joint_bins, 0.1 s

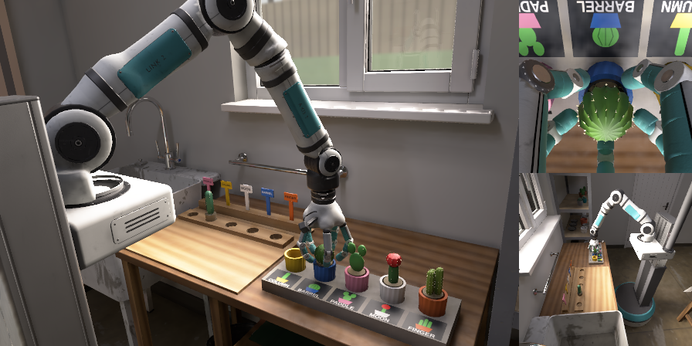R joints 29 49 104 0 27 -65, 510 -243 870, 0 0 -100, 81 58 0, 58, tips 0 -36 147, 35 -11 147, 22 30 147, -22 30 147, -35 -11 147. Torso joints 792. Base. Camera -286 -651 1383, 76 57 -31, 58 -81 -7

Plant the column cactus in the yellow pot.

128 122 131 128 131 128 85 128 132 128 124 129 128 127 125 128 129 126 128 130 129 128 128 128 128 128
